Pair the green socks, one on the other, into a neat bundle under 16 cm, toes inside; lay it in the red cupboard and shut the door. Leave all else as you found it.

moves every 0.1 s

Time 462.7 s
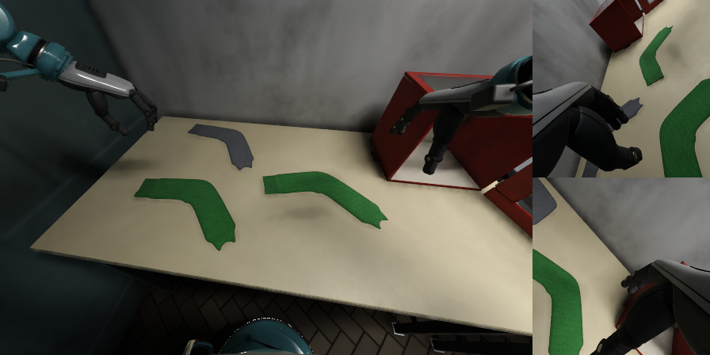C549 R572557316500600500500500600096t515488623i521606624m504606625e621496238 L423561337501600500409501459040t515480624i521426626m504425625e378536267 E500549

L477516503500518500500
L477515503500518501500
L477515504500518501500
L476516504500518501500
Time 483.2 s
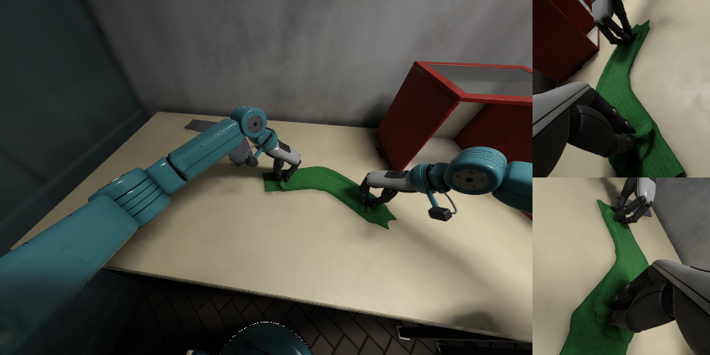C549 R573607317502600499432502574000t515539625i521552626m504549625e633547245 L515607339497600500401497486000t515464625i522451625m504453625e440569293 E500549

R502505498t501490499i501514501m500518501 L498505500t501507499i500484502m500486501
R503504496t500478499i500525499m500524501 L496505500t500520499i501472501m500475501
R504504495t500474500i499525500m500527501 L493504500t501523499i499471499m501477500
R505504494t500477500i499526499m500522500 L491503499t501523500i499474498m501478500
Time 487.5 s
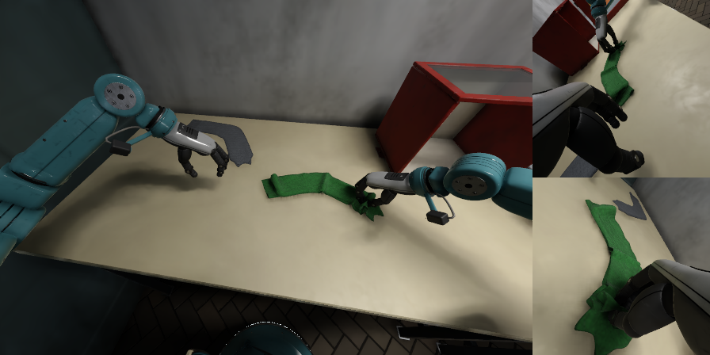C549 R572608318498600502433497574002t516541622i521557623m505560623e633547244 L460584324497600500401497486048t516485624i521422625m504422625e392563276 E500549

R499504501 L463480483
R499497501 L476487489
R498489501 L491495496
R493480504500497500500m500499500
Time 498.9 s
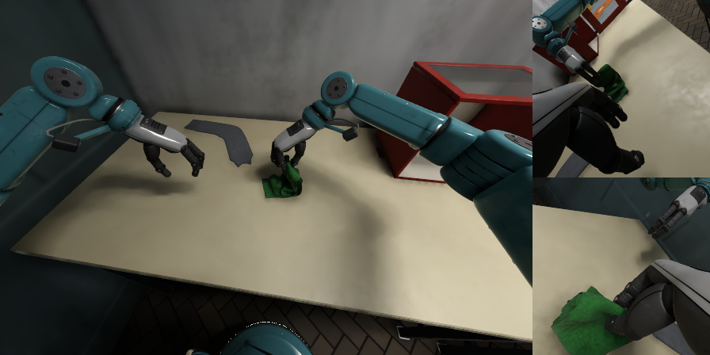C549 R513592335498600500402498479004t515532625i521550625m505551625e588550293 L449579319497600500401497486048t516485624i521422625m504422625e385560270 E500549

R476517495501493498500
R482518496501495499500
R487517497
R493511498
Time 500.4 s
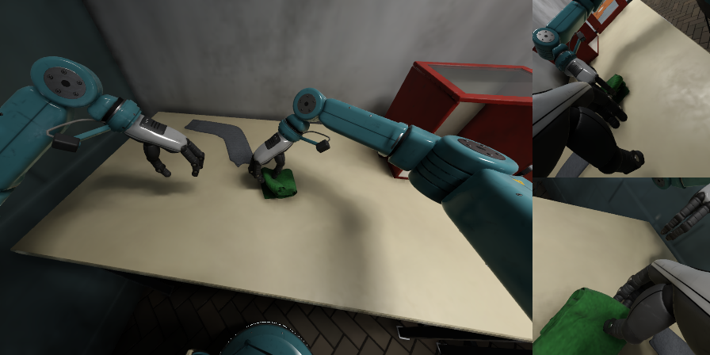C549 R501599333500600501404500473027t515526624i521568626m504568625e577554296 L449579319497600500401497486048t516485624i521422625m504422625e385560270 E500549

R479496497t500496500i500504499
R480490497m500501500
R484480497
R488472498
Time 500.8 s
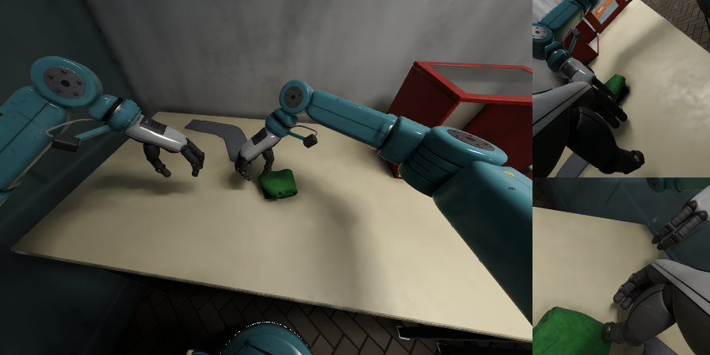C549 R493593332500600501404500473032t515523624i521570625m504570625e571550297 L449579319497600500401497486048t516485624i521422625m504422625e385560270 E500549

R494479499
R498492500
hold
hold
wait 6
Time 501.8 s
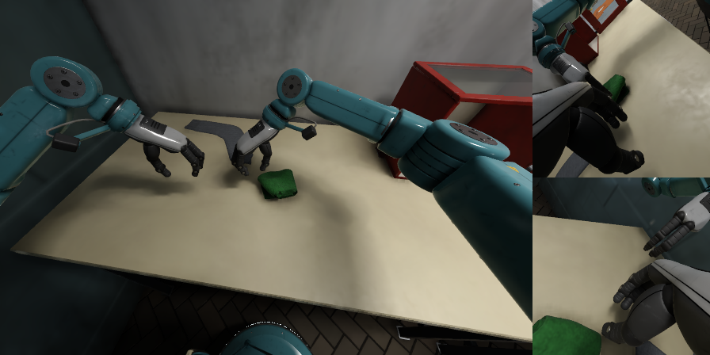C549 R492589332500600501404500473032t515523624i521570625m504570625e570548298 L449579319497600500401497486048t516485624i521422625m504422625e385560270 E500549

hold
R518501503498505506500t500496500i500504500m500504500
R536503505496509511500t500490500i500510500m500510500e545514489
R543507506497509511500t500485500i500515500m500514500e546515486
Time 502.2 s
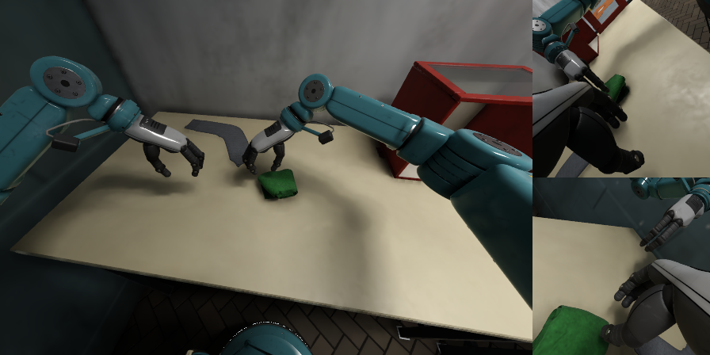C549 R501590333490599498402490481044t515518624i521576625m504577625e579551296 L449578319497600500401497486048t516485624i521422625m504422625e385560270 E500549

R537510506498506507500t500482500i500517500m500517500e534513486
R531513505t500482500i500518500m500518500e523510489
R527514504t500487500
R517510503500500500500
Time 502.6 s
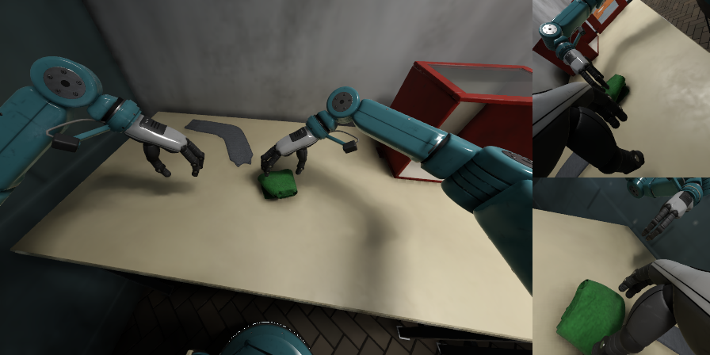C549 R514595335485599497402485485083t515498625i521596625m504596625e591555291 L449578319497600500401497486048t516485624i521422625m504422625e385560270 E500549

hold
R500500500
hold
hold
R500509500t500504500i500494500m500495500
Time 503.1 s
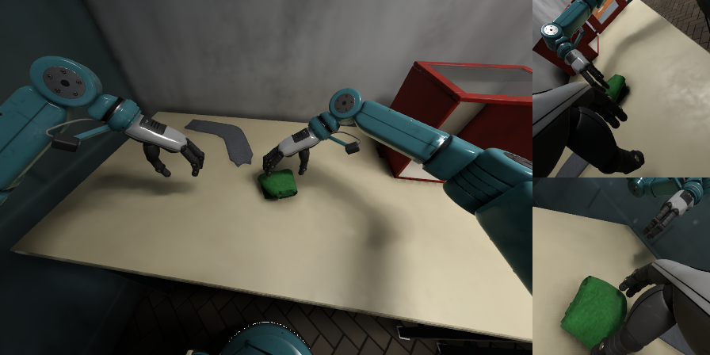C549 R514595335485599497402485485085t515497625i521597625m504597625e591556291 L449578319497600500401497486048t516485624i521422625m504422625e385560270 E500549

R500519499
R500524499t500504500m500495500
R500523500t500504500i500494500m500495500
R499517500t500504500i500494500m500495500
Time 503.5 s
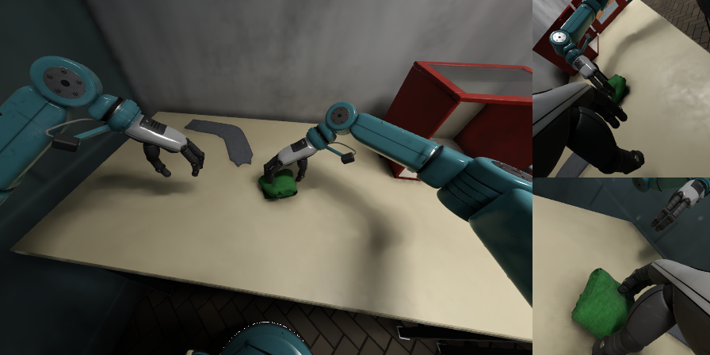C549 R514604335485599497402485485074t515501625i521590625m504591625e591560290 L449578319497600500401497486048t516485624i521422625m504422625e385560270 E500549

R498511500t500504500i500494500m500495500
R498506500t500504500i500494500m500495500
R497503499t500504500i500494500m500495500
R497502499t500504500i500494500m500495500
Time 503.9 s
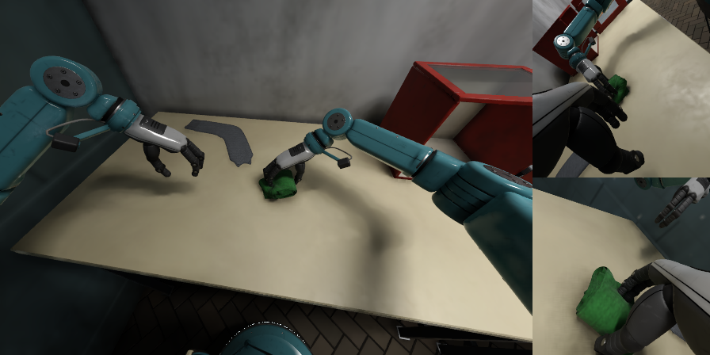C549 R513607335485599497402485485064t515506625i521584625m504585625e590562290 L449578319497600500401497486048t516485624i521422625m504422625e385560270 E500549

R496503499t500504500i500494500m500495500
R496503499t500504500i500494500m500495500
R496503499t500504500m500495500
R496502499t500504499i500495500m500495500
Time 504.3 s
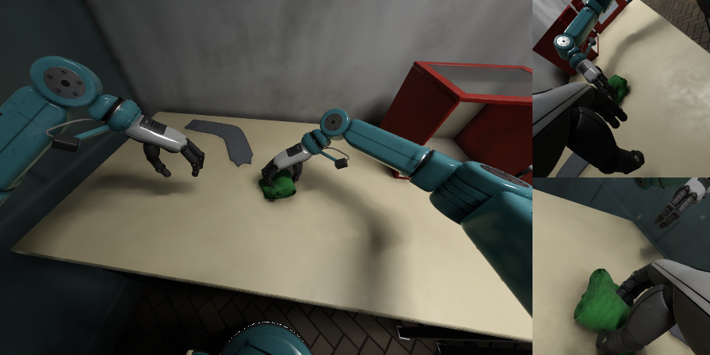C549 R511607335485599497402484485054t515510625i521579625m504579625e589562290 L449578319497600500401497486048t516485624i521422625m504422625e385560270 E500549

R496503499i500495500m500495500
R495503499t500505500m500496500
R495503499t500505500i500496500m500496500
R496503499t500506500i500496500m500496500
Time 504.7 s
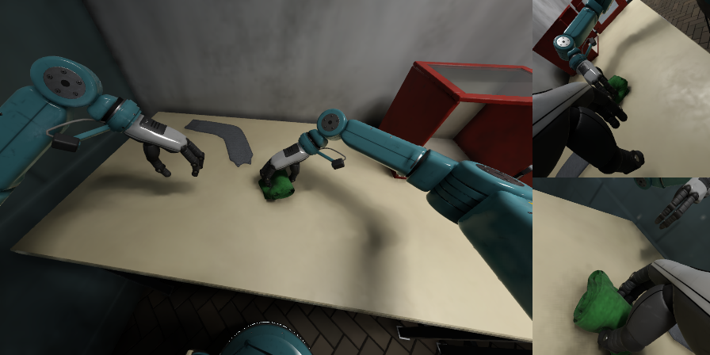C549 R510607334485599497402485485047t515513624i521574625m504574625e588562290 L449578319497600500401497486048t516485624i521422625m504422625e385560270 E500549

R496503499t500505500m500496500
R496503499t500505500i500497500m500496500
R495503499i500497501m500496501e497497502
R495503499t500505500i500497501m500496501
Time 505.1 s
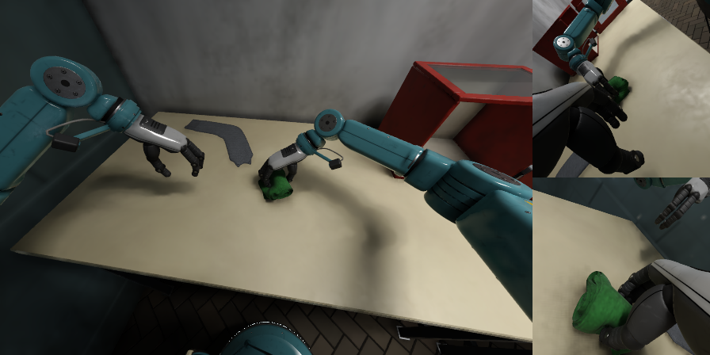C549 R508607334485599498402485485038t515516624i521570625m504569625e587562291 L449578319497600500401497486048t516485624i521422625m504422625e385560270 E500549

R496503499t500506500i500497500m500496500
R497504499i500495500m500495500
Rt501506500i500495500m500495500
R498504500t501502500
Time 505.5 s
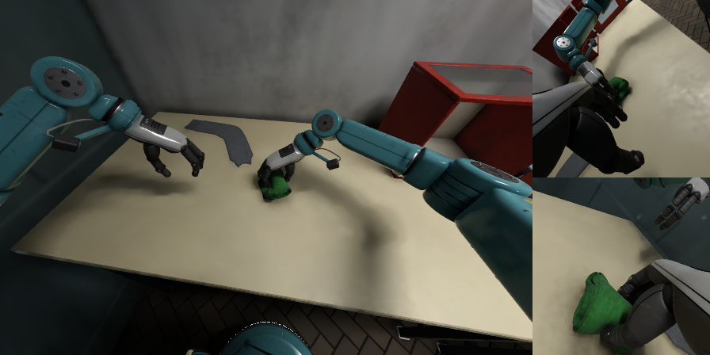C549 R506607334485599498402485485032t514518625i521565625m504564625e586561291 L449579319497600500401497486048t516485624i521422625m504422625e385560270 E500549

R499502500i500495500m500495500
R500496500i500495500m500495500
R501489500i500495500m500495500
R501479500i500493500m500494500
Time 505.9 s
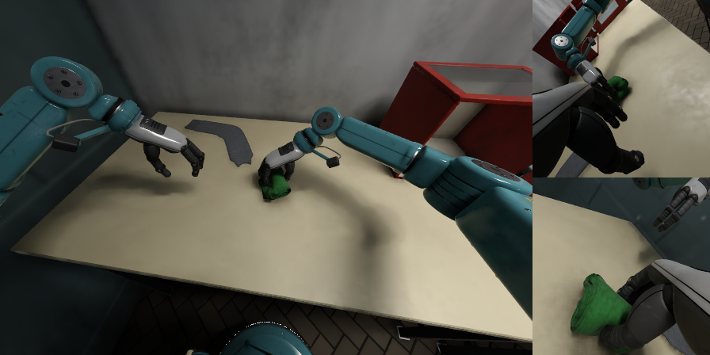C549 R506605334485599497402485485030t515517625i522563626m504561626e586560292 L449579319497600500401497486048t516485624i521422625m504422625e385560270 E500549

R500471499i499493500m500494500
R499465500i499492499m500494499
R500463500i500491499m500493499
R500463500i500492499m500493499e501479504
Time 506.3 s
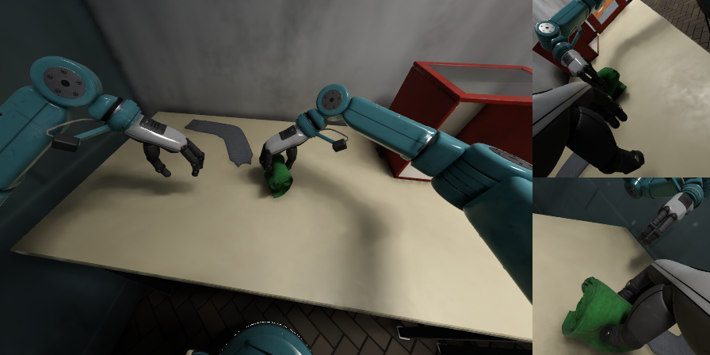C549 R506591334485599497402485485022t515518625i521555626m504555626e587554293 L449578319497600500401497486048t516485624i521422625m504422625e385560270 E500549

R500466500i500492498
R500478500m500493499
Rt501512499i499494498m500497498
Rt501519497i499492497m500496497
